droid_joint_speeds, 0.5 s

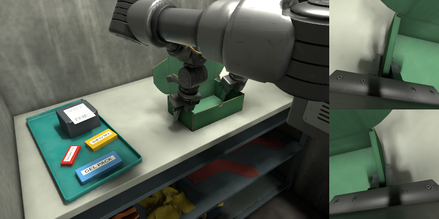R joints 91 8 -121 97 -59 -26 -3, 552 -88 26, 40 -1 -92, 2 -100 2, 9. L joints 91 17 -123 102 -58 -26 -7, 543 158 20, 35 4 -94, 1 -100 -4, 21. Torso joints 791. Base. Camera -79 560 523, 74 -40 -54, -50 -86 -4

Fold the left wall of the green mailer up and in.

[0.00, 0.00, 0.00, 0.02, -0.01, -0.01, 0.01, 0.99, 0.07, 0.01, 0.03, 0.08, -0.08, 0.03, 0.07, 0.81, 0.001, 0.000, 0.000, -0.002]
